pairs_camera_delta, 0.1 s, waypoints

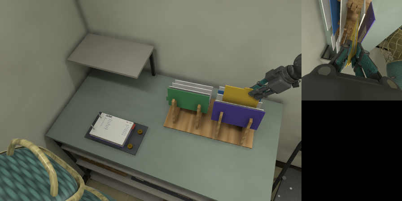R 437 -33 1006, -39 38 84, -35 78 -52, 12. Base. Camera 1213, -11 -58 -80

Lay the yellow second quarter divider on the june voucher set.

position x=-8 y=-5 z=-1 rotation rx=-4.8 ry=+10.6 rz=-7.7 | base forward=+0 left=+0 turn_left=-0.1
